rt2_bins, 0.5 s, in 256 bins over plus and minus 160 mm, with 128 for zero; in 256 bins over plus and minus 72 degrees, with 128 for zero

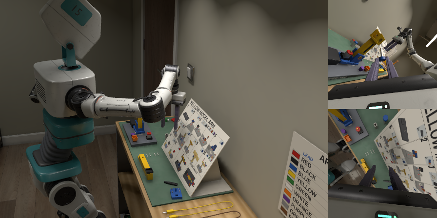R 422 -297 1006, 0 0 -100, 65 -76 0, 50. L 327 35 958, 38 -92 9, -51 -13 85, 25. Base. Camera -354 -1464 1706, 49 77 -40, 85 -53 3

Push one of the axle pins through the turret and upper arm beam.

0 128 128 128 128 128 128 155 129 126 73 114 177 126 228 128 128 128
